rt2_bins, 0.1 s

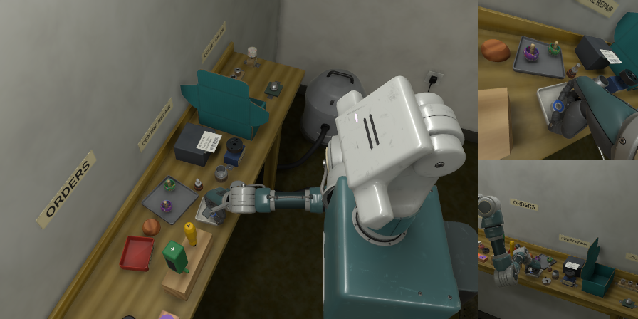R 388 -319 8, 15 14 -98, 60 -80 -3, 14, tips 18 27 106, 18 66 108, 6 44 66, -10 42 58, -21 41 53. Base. Camera 221 311 1185, 8 -59 -81, -99 -12 0

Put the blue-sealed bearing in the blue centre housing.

0 126 129 132 128 128 128 255 128 128 128 128 128 128 128 129 127 127 129 126 128 129 126 128 128 128
